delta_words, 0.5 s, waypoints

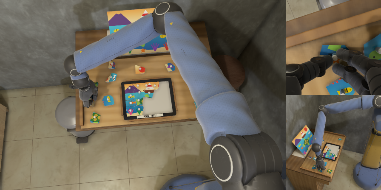R -283 1303 464, -1 100 0, 26 1 97, 1, tips 0 -12 177, 15 14 179, -15 9 177. Base. Camera 1348, 0 94 35, 100 0 0

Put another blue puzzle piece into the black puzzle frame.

R right 21 up 32 near 4 cw 5 close 1t500503499i500494498m500501500 B500500501
